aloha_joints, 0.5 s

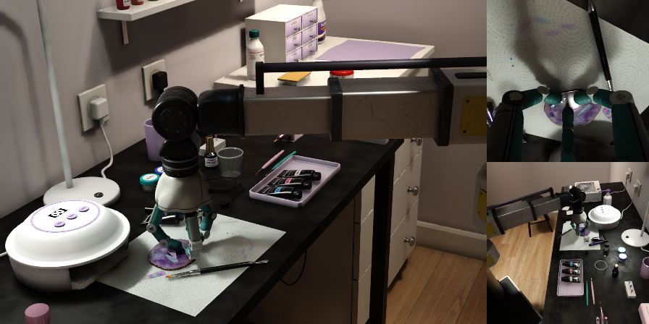R joints -73 137 114 0 -90 -52, 254 661 8, 0 0 -100, -57 82 0, 20, tips 0 -18 133, 16 9 132, -15 9 132. Torso joints 524. Camera -728 805 604, 89 -22 -41, -26 -96 -4
[-1.270, 0.137, 0.114, 0.004, -1.570, -0.908, 0.14, 0.000, -0.018, 0.133, 0.016, 0.009, 0.132, -0.015, 0.009, 0.132, 0.524]

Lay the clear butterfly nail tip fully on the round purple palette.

[-1.271, 0.137, 0.115, 0.004, -1.570, -0.908, 0.14, 0.000, -0.018, 0.133, 0.016, 0.009, 0.133, -0.015, 0.009, 0.132, 0.568]
